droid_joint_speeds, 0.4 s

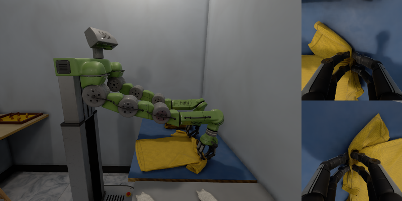R joints -5 68 -4 27 136 127 -43, 659 -143 23, -20 -1 -98, -98 -6 20, 0, tips 18 -9 146, 18 3 144, -18 7 147, -18 -9 147. L joints -5 67 -9 34 131 135 -44, 644 141 22, -24 0 -97, 97 1 -24, 0, tips 18 6 145, 18 -9 146, -18 -6 147, -18 5 143. Torso joints 608. Base. Camera 380 -940 563, -3 97 -24, 100 3 -1

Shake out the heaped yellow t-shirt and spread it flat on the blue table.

[0.01, 0.00, -0.01, 0.01, 0.04, -0.06, -0.01, 1.00, 0.000, 0.000, 0.000, 0.000, 0.000, 0.000, 0.000, 0.000, 0.000, 0.000, 0.000, 0.000, -0.01, 0.01, 0.00, -0.02, 0.00, -0.01, 0.05, 1.00, 0.000, 0.000, 0.000, 0.000, 0.000, 0.000, 0.000, 0.000, 0.000, 0.000, 0.000, 0.000, 0.000, 0.000, 0.000, 0.000]
